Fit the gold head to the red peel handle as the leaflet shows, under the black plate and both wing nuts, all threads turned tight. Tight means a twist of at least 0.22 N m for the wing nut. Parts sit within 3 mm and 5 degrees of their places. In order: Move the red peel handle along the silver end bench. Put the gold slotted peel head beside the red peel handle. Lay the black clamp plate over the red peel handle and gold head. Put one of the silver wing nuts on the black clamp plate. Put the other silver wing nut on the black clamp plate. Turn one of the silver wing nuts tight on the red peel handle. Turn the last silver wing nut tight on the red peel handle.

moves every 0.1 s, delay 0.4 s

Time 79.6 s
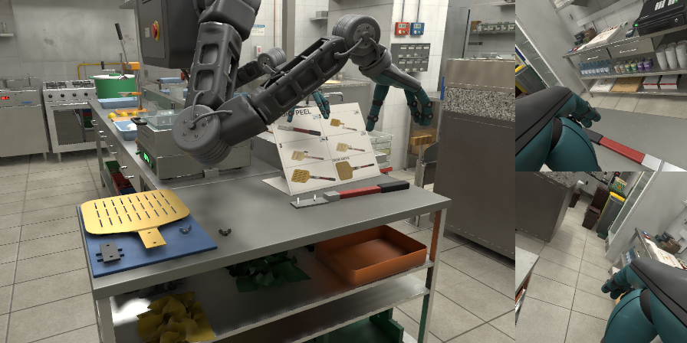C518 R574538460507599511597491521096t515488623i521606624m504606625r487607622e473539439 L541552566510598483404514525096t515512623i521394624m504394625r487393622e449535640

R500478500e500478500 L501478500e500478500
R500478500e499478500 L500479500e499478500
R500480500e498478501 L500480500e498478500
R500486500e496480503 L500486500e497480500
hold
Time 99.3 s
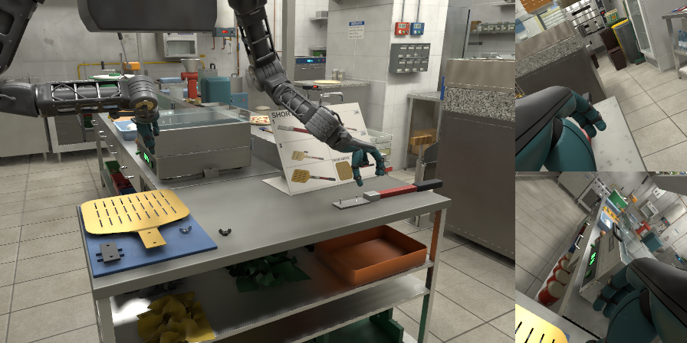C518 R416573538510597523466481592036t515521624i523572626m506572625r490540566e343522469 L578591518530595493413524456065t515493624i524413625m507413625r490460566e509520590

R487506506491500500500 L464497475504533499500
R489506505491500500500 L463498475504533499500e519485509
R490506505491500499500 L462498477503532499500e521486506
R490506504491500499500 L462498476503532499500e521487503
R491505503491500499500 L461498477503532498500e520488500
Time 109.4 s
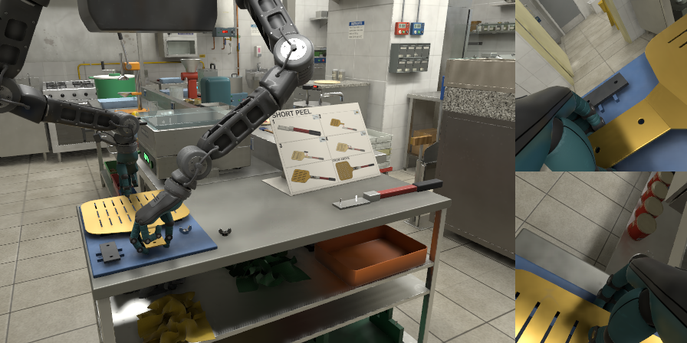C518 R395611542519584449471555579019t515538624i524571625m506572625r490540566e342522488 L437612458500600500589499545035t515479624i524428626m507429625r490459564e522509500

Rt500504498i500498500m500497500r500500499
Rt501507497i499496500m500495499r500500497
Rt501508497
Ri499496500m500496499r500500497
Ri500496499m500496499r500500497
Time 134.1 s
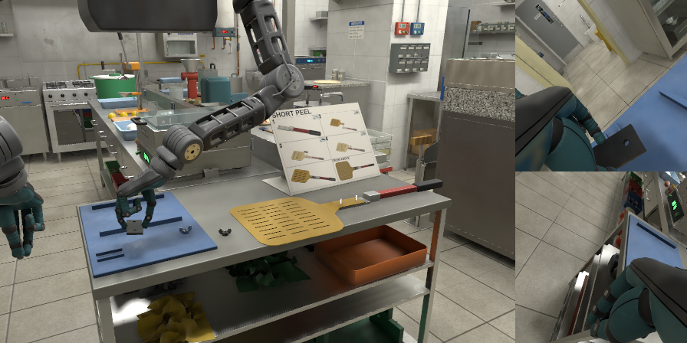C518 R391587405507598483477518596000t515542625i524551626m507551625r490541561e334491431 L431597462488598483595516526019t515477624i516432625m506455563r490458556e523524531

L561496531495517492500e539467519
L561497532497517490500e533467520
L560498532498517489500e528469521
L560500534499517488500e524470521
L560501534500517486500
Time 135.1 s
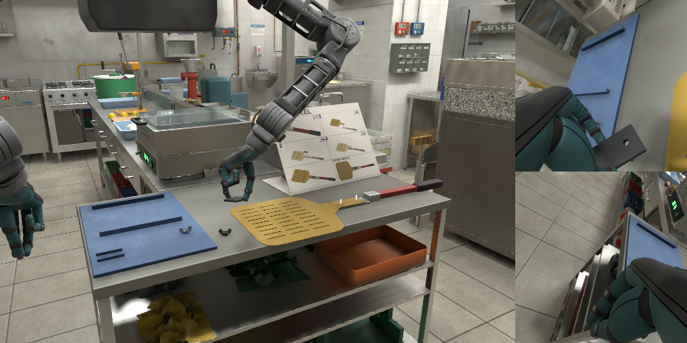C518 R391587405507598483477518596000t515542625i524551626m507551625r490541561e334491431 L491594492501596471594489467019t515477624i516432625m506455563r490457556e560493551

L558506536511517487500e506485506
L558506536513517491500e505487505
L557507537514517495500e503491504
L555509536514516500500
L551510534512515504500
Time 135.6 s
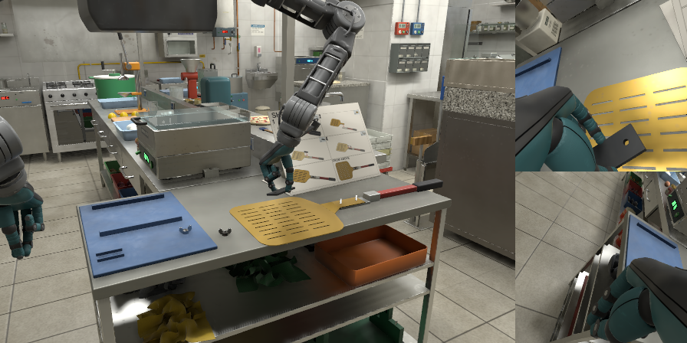C518 R391587405507598483477518596000t515542625i524551626m507551625r490541561e334491431 L521596510517596480575474439019t516477624i516431625m506455563r490457556e564483558

L545510531510514507500
L540511528507513509500
L534513525505511510500
L526515520503509509500
L517514513501506506500
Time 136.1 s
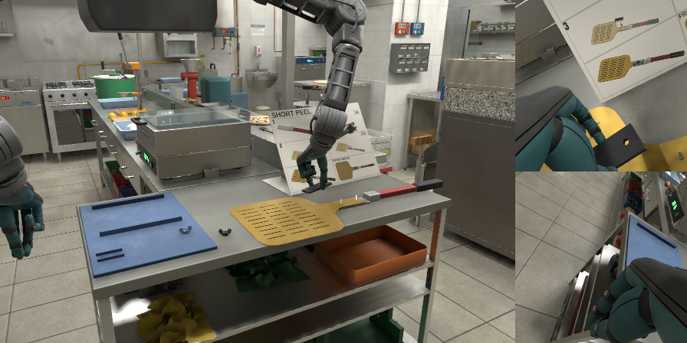C518 R391587405507598483477518596000t515542625i524551626m507551625r490541561e334491431 L547600529513599496554489417019t516477624i516431625m506455563r490457556e565480561

L508509506
hold
hold
hold
hold
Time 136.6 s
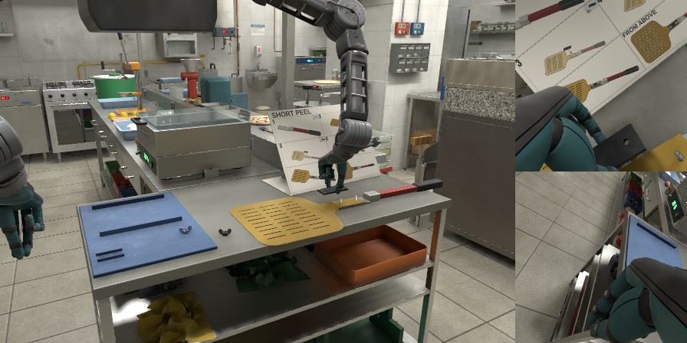C518 R391587405507598483477518596000t515542625i524551626m507551625r490541561e334491431 L559607538500600500543500410019t516477624i516431625m506455563r490457556e564483560

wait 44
L510499498501501500500
L519499496
L526501494500501500500
L525504495
L519508496500501500500
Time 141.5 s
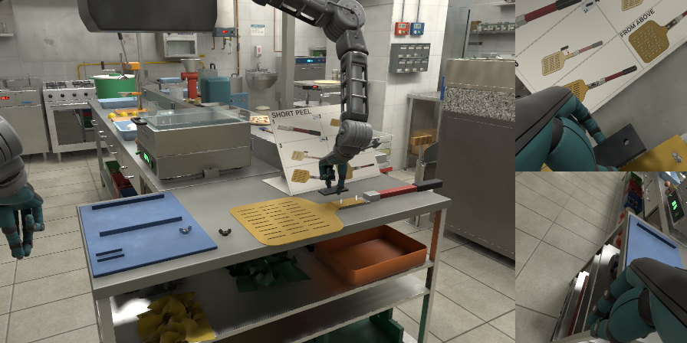C518 R391587405507598483477518596000t515542625i524551626m507551625r490541561e334491431 L560607538500600500543500410019t516477624i516431625m506455563r490457556e564483559

L511510497500501500500
hold
hold
L500500500
hold
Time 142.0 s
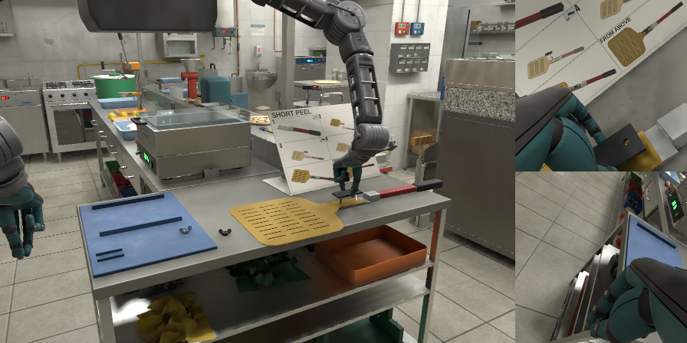C518 R392587405507598483477518596000t515542625i524551626m507551625r490541561e334491431 L570609535500600500542500409019t516477624i516431625m506455563r490457556e564485556

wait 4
L501501500
hold
L500502500
L500502500
L500502500
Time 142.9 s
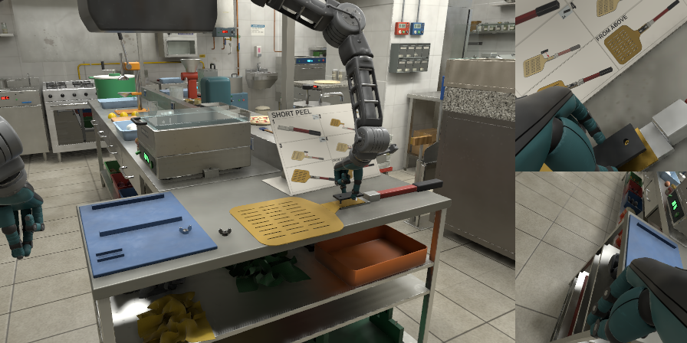C518 R391587405507598483477518596000t515542625i524551626m507551625r490541561e334491431 L570610535500600500541500409019t516477624i516431625m506455563r490457556e563487555

L500502500
L500504500
L500505500
L499505500
L499505500
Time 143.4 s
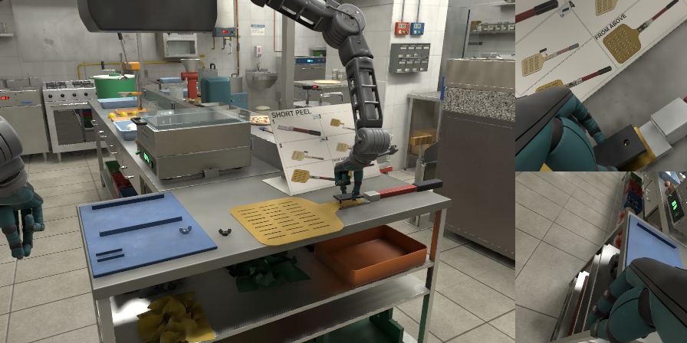C518 R391587405507598483477518596000t515542625i524551626m507551625r490541561e334491431 L570611535500600500541500409019t516477624i516431625m506455563r490457556e563487554

L500505501
hold
L500501500
Li501513497
hold
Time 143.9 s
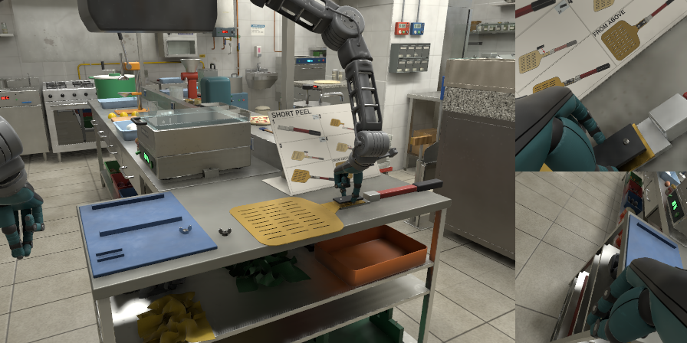C518 R391587405507598483477518596000t515542625i524551626m507551625r490541561e334491431 L570614535500600500541500409019t516477624i516431625m506455563r490457556e562489553

hold
hold
hold
hold
hold
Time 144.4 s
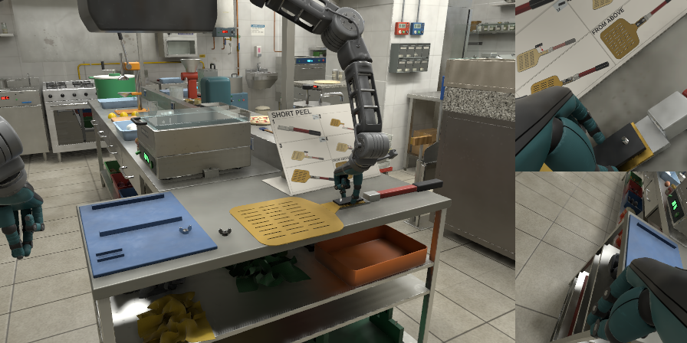C518 R391587405507598483477518596000t515542625i524551626m507551625r490541561e334491431 L570614535500600500541500409019t516477624i515431626m506455563r490457556e562490553

Lt501488497i502512497
Lt500495499i500505499
Lt500501500i500499500
Lt500503500i500497500
Lt500504500i500495500
Lt500508500i500491500m500501504r500501504
Lt499506500i500493500m500502507r500501505
Lt499503500i500496500m500502508r500501506
Lm500500506r500501505
Lm500499504r500501505
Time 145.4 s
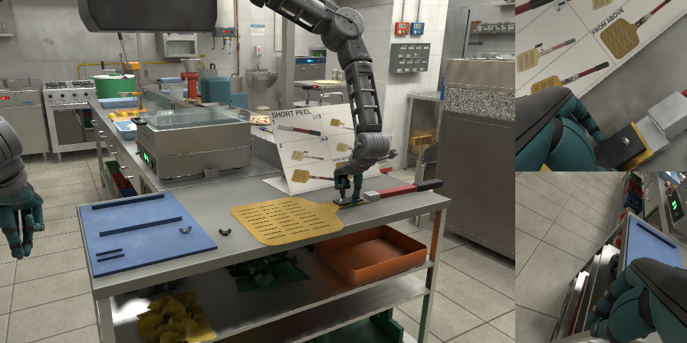C518 R391587405507598483477518596000t515542625i524551626m507551625r490541561e334491431 L570614535500600500541500409025t516480624i515427626m506455563r490457556e562490553

Lm500499503
L500497500
L500494500
L500490500
L500487501
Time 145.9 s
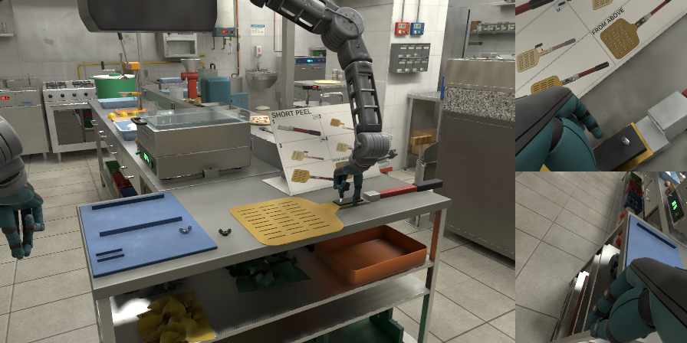C518 R391587405507598483477518596000t515542625i524551626m507551625r490541561e334491431 L570614535500600500541500409031t515485624i515421626m506457573r490459565e562490553

L500488500
L501490500
L500494499
hold
hold
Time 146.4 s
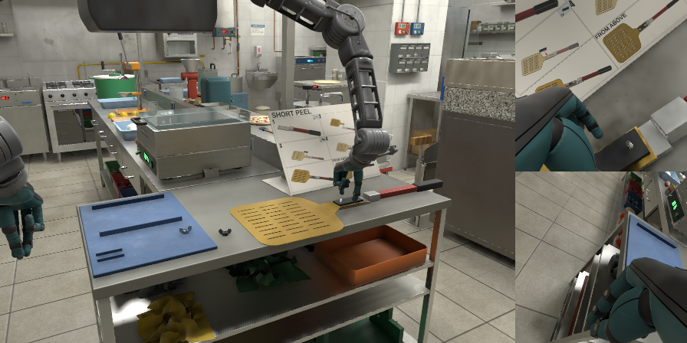C518 R391587405507598483477518596000t515542625i524551626m507551625r490541561e334491431 L570610535500600500541500409031t515485624i515421626m506456574r490460566e563486556

hold
hold
hold
hold
hold
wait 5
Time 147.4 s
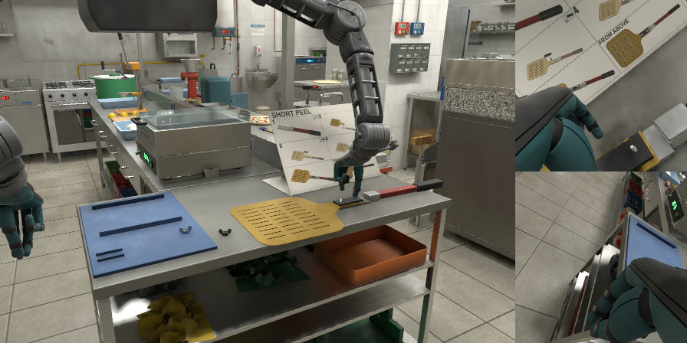C518 R391587405507598483477518596000t515542625i524551626m507551625r490541561e334491431 L570608535500600500541500409031t515485624i515421626m506456574r490460566e564485556

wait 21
Lt500502500i501497500m500500503
Lt500510501i503488501m499497520
Lt500520501i505481501m498476542
Lt500524499i506481500m499453545
Lt500518497i506485497m501449529
Lt500509498m502462509
Lm501478501
hold
hold
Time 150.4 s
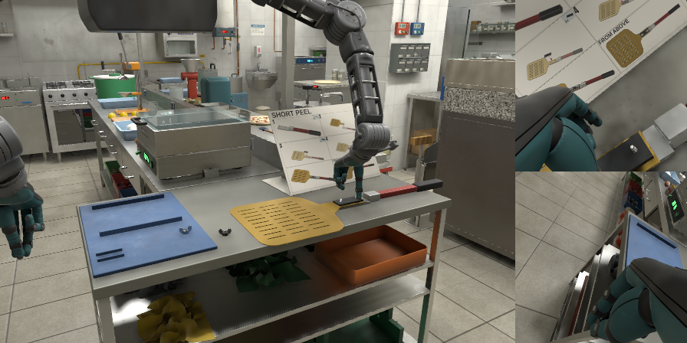C518 R391587405507598483477518596000t515542625i524551626m507551625r490541561e334491431 L570608535500600500541500409086t515509624i522400626m505416624r490460566e564485556

L500490500t500490501i501508500m500512500
L498480499t500489501i501509500m500512500
L492470495499499497500t500485501m500512500e507477514
L482467489498499493500t500488500i500508499m500512500
L471472483497498490500t500487500i500510499m500512500
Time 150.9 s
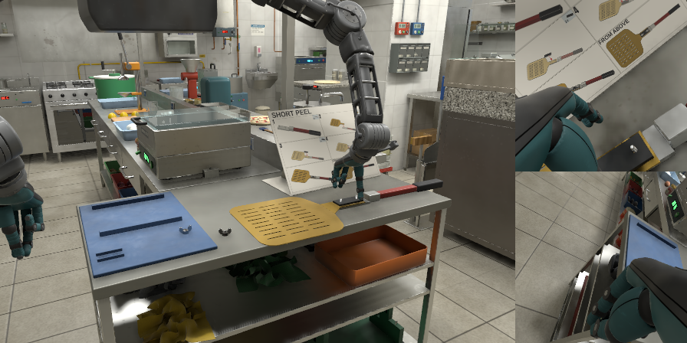C518 R391587405507598483477518596000t515542625i524551626m507551625r490541561e334491431 L570607535500600500541500409096t515510624i523399626m506397625r490460566e564484557

L462481479495498489500t500487500i500511500m500512500
L455489475493497489500t500488500i500512500m500512500
L451492474492497491500t500490500i500512500m500512500
L450495474491496495500t500491500i500512500m500511500
L450497474491496499500t500493500i500505500m500505500
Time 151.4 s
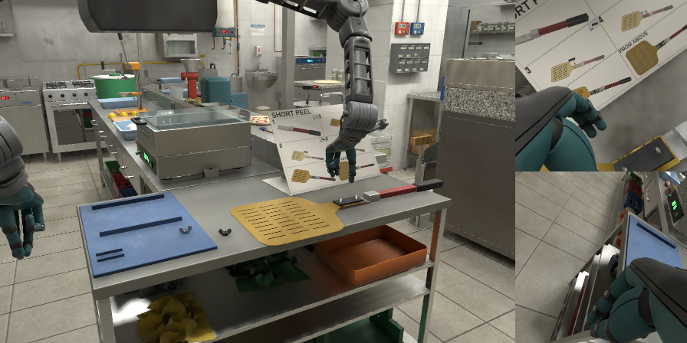C518 R391587405507598483477518596000t515542625i524551626m507551625r490541561e334491431 L560593529513599496543491410057t515489624i524417625m506418625r490460566e566475563

L450498475492496502500t500497500i500504500m500503500
L449499475492497505500t500501500i500501500e498511483
L450500476493497507500t500497499i499504499m500503499e498511482
L451501477493497509500t500500499i500501500m500501500e496513482
L449503478494497510500t500494499i500502499m500502499
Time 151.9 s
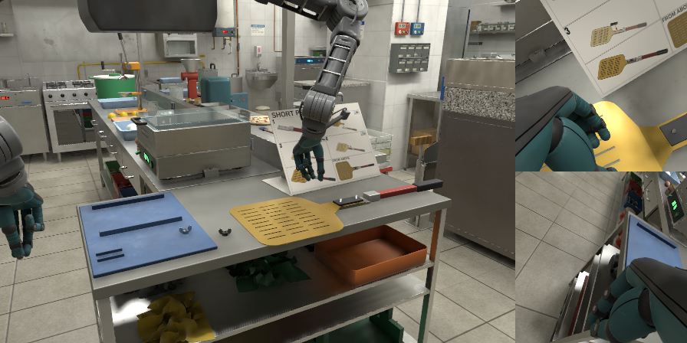C518 R391587405507598483477518596000t515542625i524551626m507551625r490541561e334491431 L535590516521596483547475416031t515476624i524430625m506431625r490460566e566479559

L449503478495496510500t501491498i500504499m500504499r500500497
L449504478496496510500t501487498i499506499m500506498
L449504479497496511500t500503501i500498501m500498501r500500501
L449505480498497511500
L449505480500496511500e486521475
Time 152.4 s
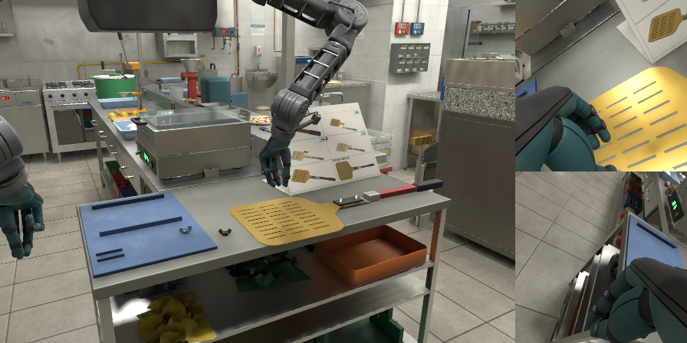C518 R391587405507598483477518596000t515542625i524551626m507551625r490541561e334491431 L509591504508596473556473422023t515472623i524434624m506434624r490459565e563486550

L448506479502496509500e482523470
L448507480506495507500i500499500e477525466
L447508481510495504500
L447509481512495501500
L448512482514495497500
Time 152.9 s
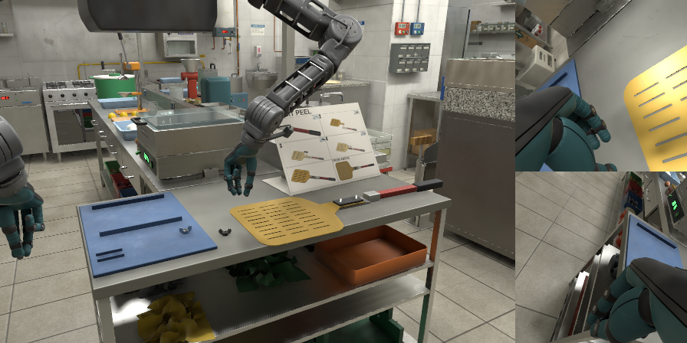C518 R391587405507598483477518596000t515542625i524551626m507551625r490541561e334491431 L483593493493596472565483426027t515474624i524432625m506432625r490459566e556498538

L452514484515495494500
L464515489512496494500
L478515493508497495500
L491510498
hold
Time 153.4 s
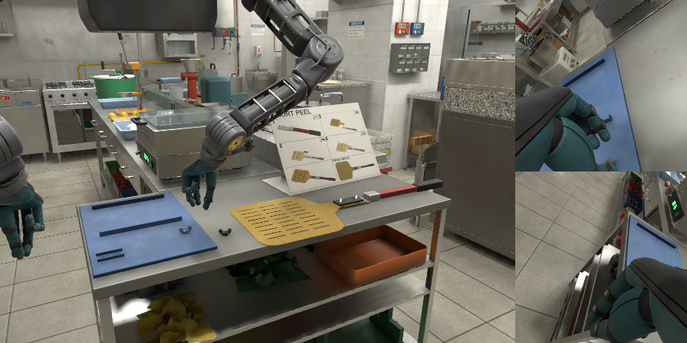C518 R391587405507598483477518596000t515542625i524551626m507551625r490541561e334491431 L456599485495600493572498431028t515475624i524432625m506432625r490459566e537511518

hold
hold
hold
hold
hold
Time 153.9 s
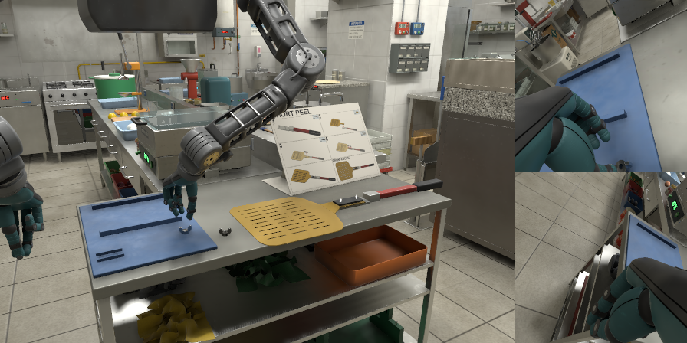C518 R391587405507598483477518596000t515542625i524551626m507551625r490541561e334491431 L450603483500600500574500432028t515475624i524432625m506432625r490459566e529514513

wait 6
L500511499500501499500
L501521499500502499500
L500526499
L500524499
L500517500
L500509500
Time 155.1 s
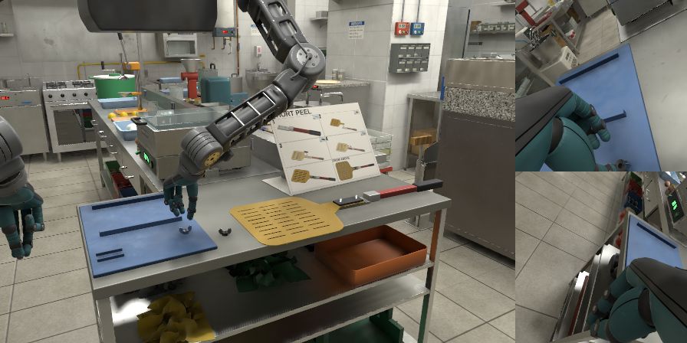C518 R392587405507598483477518596000t515542625i524551626m507551625r490541561e334491431 L451605483500600500573500432028t515475624i524432625m506432625r490459566e527515512

hold
hold
hold
hold
Lm501499500
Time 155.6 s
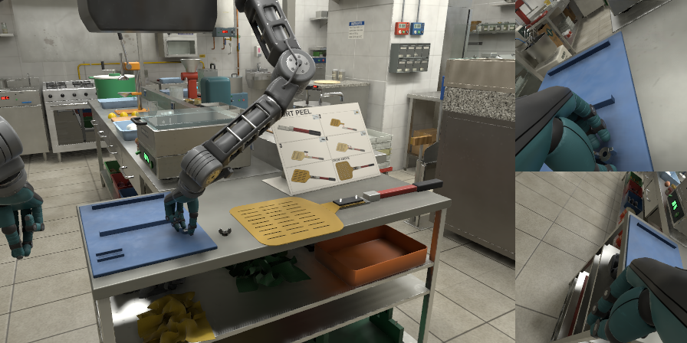C518 R391587405507598483477518596000t515542625i524551626m507551625r490541561e334491431 L451614483500600500573500431028t515475624i524432625m506432625r490459566e522518512

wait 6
Lm499499500
hold
hold
Lm500501500
hold
hold
hold
L499501500t500496500i500505500m500505500
hold
L499501500t500496500i500505500
Lt500496500i500506500m500505500
Lt500496500i500505500
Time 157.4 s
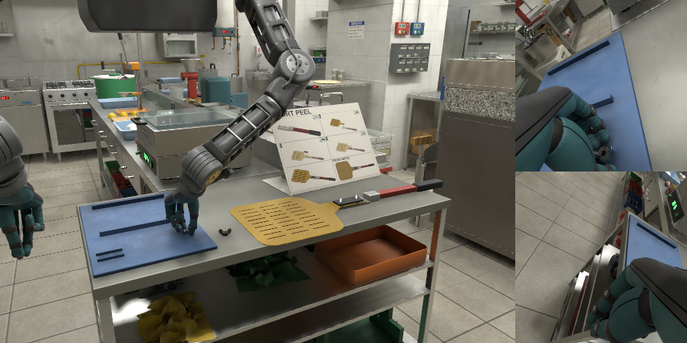C518 R391587405507598483477518596000t515542625i524551626m507551625r490541561e334491431 L451614483500600500573500431028t515475624i524432625m506432625r490459566e522518512

Lt500496500i500506500m500505500
Lt500496500i500506500m500505500
Lt499496500i500506500m500505500
Lt499500500i500507500m501500500
L501502500500500500500t500496499i499503499m500502499
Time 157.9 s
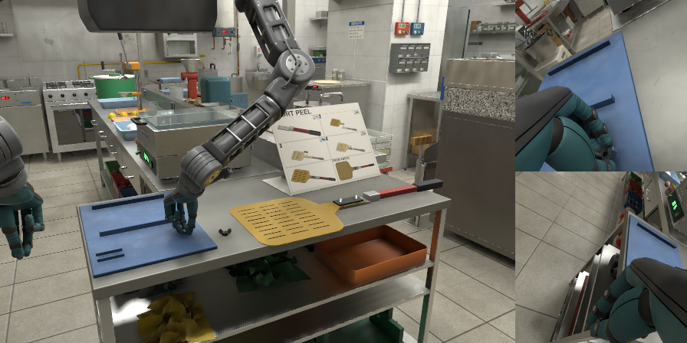C518 R391587405507598483477518596000t515542625i524551626m507551625r490541561e334491431 L450614483500600500573500431013t516468624i524440626m506440625r490459566e522518512

Lt501490497i498504498m500504498r500500498
Lt502484495i498506497m499507497r500500497
Lt502484495i498507497
Li499508497m499508497r500500497
Lr500500497
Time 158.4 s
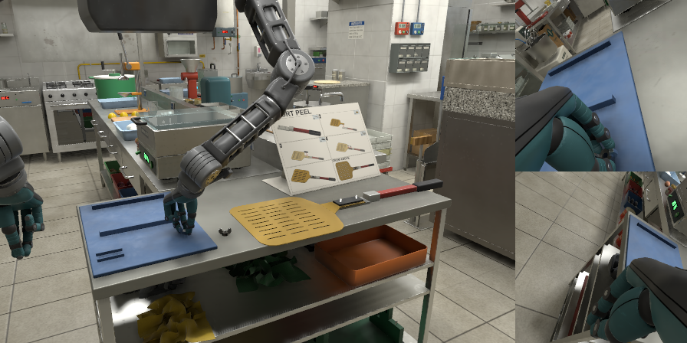C518 R391587405507598483477518596000t515542625i524551626m507551625r490541561e334491431 L450614483500600500573500431010t515468625i524444626m506442626r490459566e522518512

hold
Lr500500497
hold
hold
L501490500r500499498
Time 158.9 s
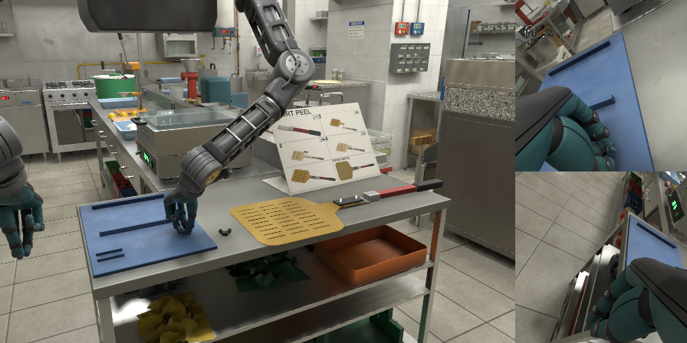C518 R391587405507598483477518596000t515542625i524551626m507551625r490541561e334491431 L450614483500600500573500431008t516466624i524444626m506443625r490459561e522518512

L504478501499502501500
L517467506493508504500t501487496i498506498m500506497r500499498
L533466513488514506500t501489497r500499498
L550472522484520505500t501487496
L558480526482523503500t501486495i498508497r500499499
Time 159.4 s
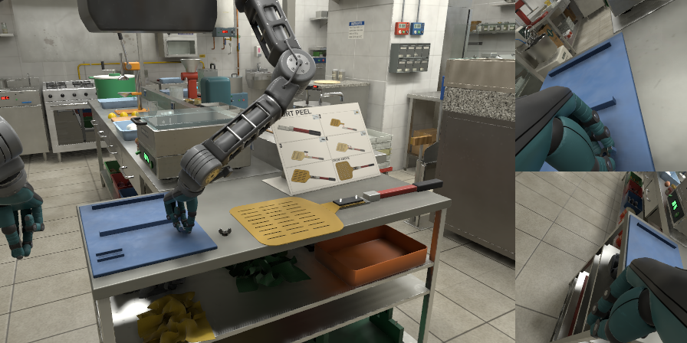C518 R391587405507598483477518596000t515542625i524551626m507551625r490541561e334491431 L451610483500600500572500431008t516466624i525444626m506443626r490459558e525516513

L562487528483525497500t501485495m500507497
L564490529487524492500e537466529
L564493528493523487500t500487496i498507498e528469521
L564495528498521483500t501485495i498508497e521474517
L563498529502520481500e515479513
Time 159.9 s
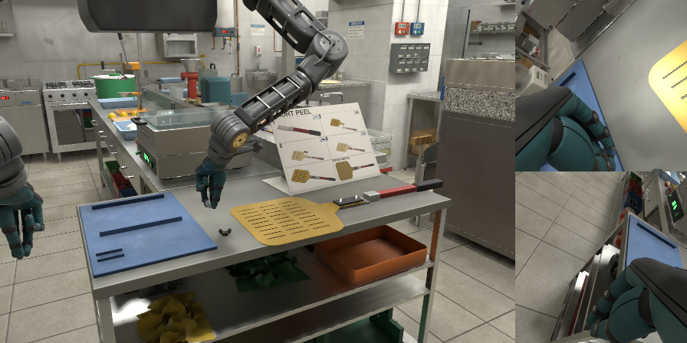C518 R392587405507598483477518596000t515542625i524551626m507551625r490541561e334491431 L474597492491596475545481413008t516466624i524444626m506443625r490457556e550503527

L563499529505519481500e513481511
L564500529508518482500e511483510
L564501529509516484500e509486511
L564502530511516486500e507490519
L564504531512515488500e505493523
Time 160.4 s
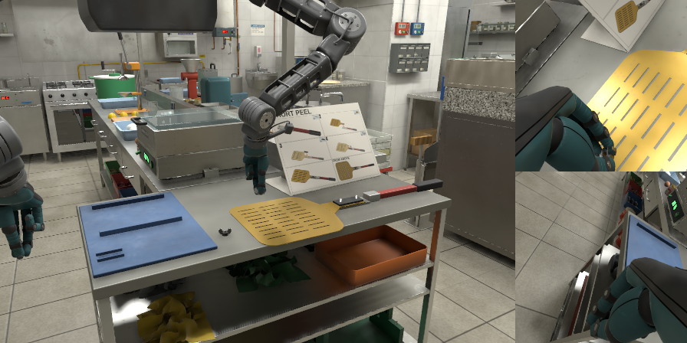C518 R391587405507598483477518596000t515542625i524551626m507551625r490541561e334491431 L507595507506596471503471404008t516466624i524444626m506443626r490457555e561489536

L563505532513514492500e505492526
L563506531512513496500e504491528
L562507531512513502500t500488497i499507498
L558509531511511507500t500489497i499506498m500506497e503487528
L553511527508509511500t500487497m500507497e501491527
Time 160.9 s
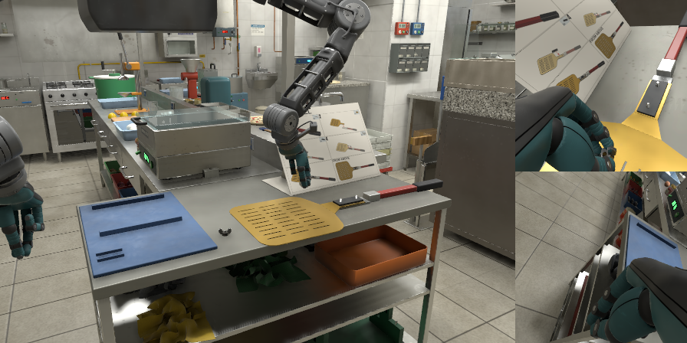C518 R391587405507598483477518596000t515542625i524551626m507551625r490541561e334491431 L540596522521597485472491404008t516466624i524444626m506443626r490457555e564484546

L546513525506507512500t501485495i498507497m499507496
L535515519504506511500
L523515512502504508500m499508496
L510510505
L503504502t501488496i499506498m500506497
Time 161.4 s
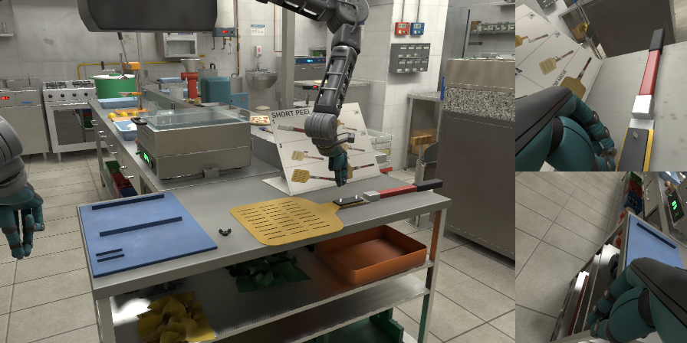C518 R391587406507598483477518596000t515542625i524551626m507551625r490541561e334491431 L567601537507600498455502411008t515467625i524444626m506443625r490457555e566478560

L500500499500500500500t500490497i499505498m500505498
hold
hold
L500500500
hold
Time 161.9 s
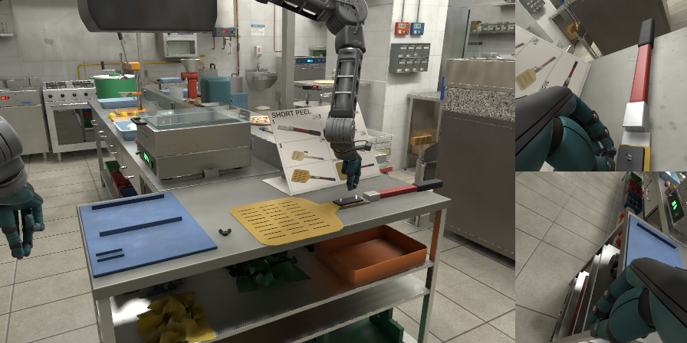C518 R391587405507598483477518596000t515542625i524551626m507551625r490541561e334491431 L573606540500600500452500412008t515466624i524444626m506443625r490457555e565479560

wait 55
Lt501489497i499505499m500506497
hold
hold
hold
hold
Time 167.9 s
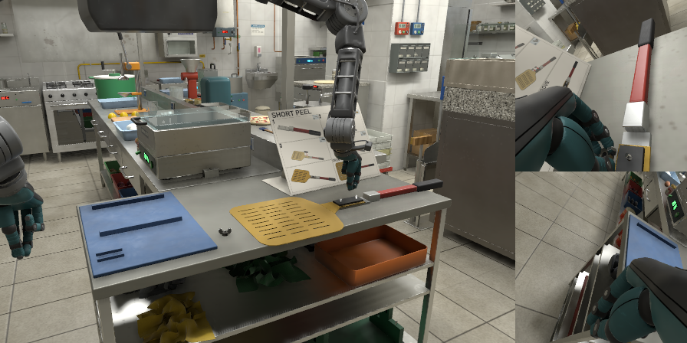C518 R391587405507598483477518596000t515542625i524551626m507551625r490541561e334491431 L573606540500600500452500412008t515466624i524444625m506443625r490457555e565479560

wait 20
L506503497
L511506494
L511509493
L507510496
hold
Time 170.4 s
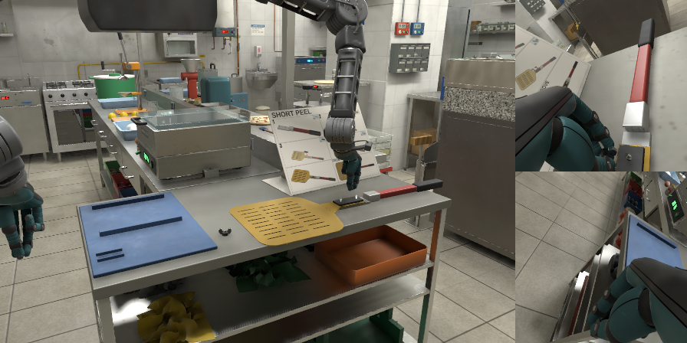C518 R391587405507598483477518596000t515542625i524551626m507551625r490541561e334491431 L574606540500600500452500412008t516467624i524444626m506443625r490457555e565479560

L501503500
hold
hold
hold
hold
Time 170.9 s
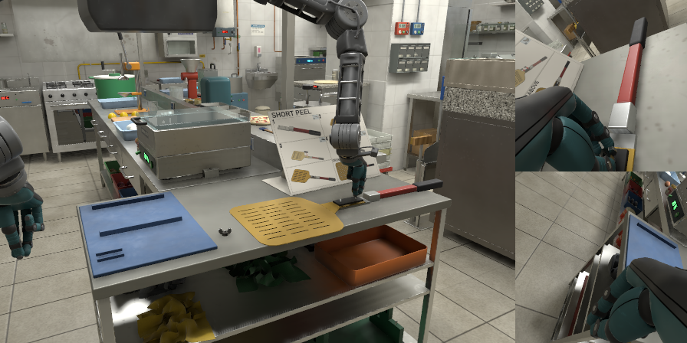C518 R391587405507598483477518596000t515542625i524551626m507551625r490541561e334491431 L577609538500600500452500412008t516467624i524444626m506443625r490457555e565482557

L500501500
L500502500
L500502500
L500502500
L500503500
L500503500
L500503500
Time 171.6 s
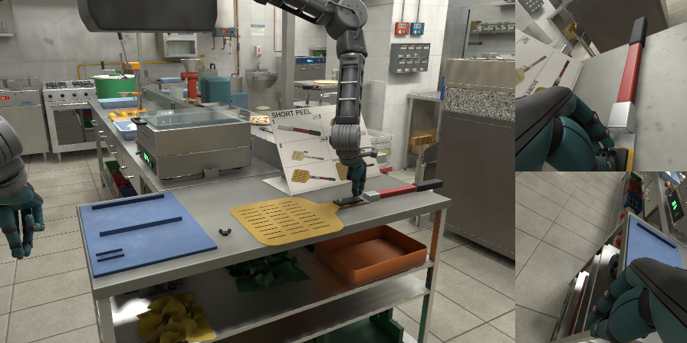C518 R391587405507598483477518596000t515542625i524551626m507551625r490541561e334491431 L577610538500600500452500412008t516467624i524444626m506443625r490457555e565482556

L500502500
L500502500
L501502500
hold
L500500500t500487496m500505498
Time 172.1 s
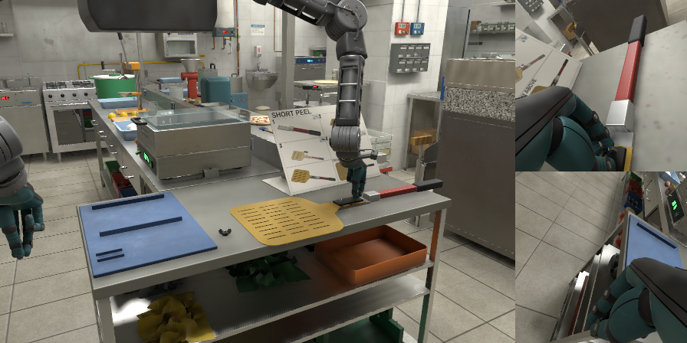C518 R391587405507598483477518596000t515542625i524551626m507551625r490541561e334491431 L577612538500600500452500412008t516467625i524444626m506443625r490457555e564483555

Li499505498
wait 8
Lt501486496i498506498m500506498
Lt501486495
Lt501485495m499507497
Lt501484495i499507498
hold
L500500500t501485495i499507497
hold
Lt501487496i498506498m500506497
Lt500489497i499505499m500505498
hold
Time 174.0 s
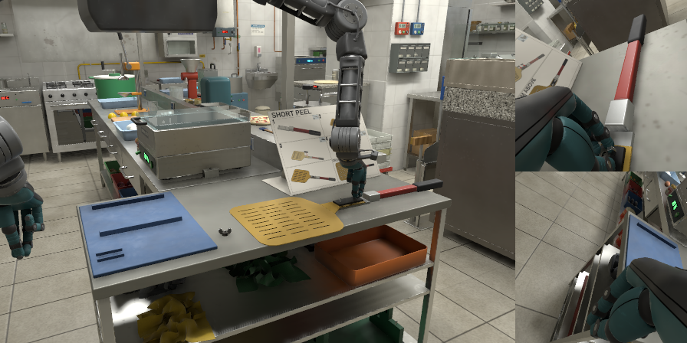C518 R391587405507598483477518596000t515542625i524551626m507551625r490541561e334491431 L577612538500600500452500412008t515466624i524444626m506443625r490457555e564483555

Li499505498
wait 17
Lt500494498i499503499m500503498
Lt500499500i500501500m500501500
Lt500502500i500498500m500498500
Lt500504500i500496500m500496500
Lt500510499i501487499m500488499r500501503
Li500488500m500488500r500502506
Lt500504500i499492500m500493500r500503507
Li499498500r500501506
Lr500500504
Li500501500r500500503
L500494500
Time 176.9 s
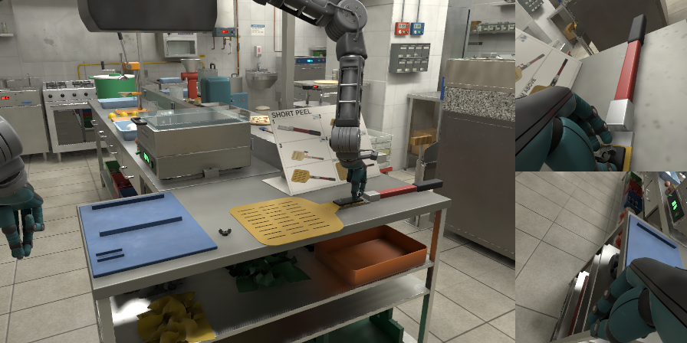C518 R391587405507598483477518596000t515542625i524551626m507551625r490541561e334491431 L577612538500600500452500412030t515476624i525432626m506431625r490459560e564483555

L500484500
L495473497500500497500
L485466491499500493500
L472468483497500488500
L462476478496499484500
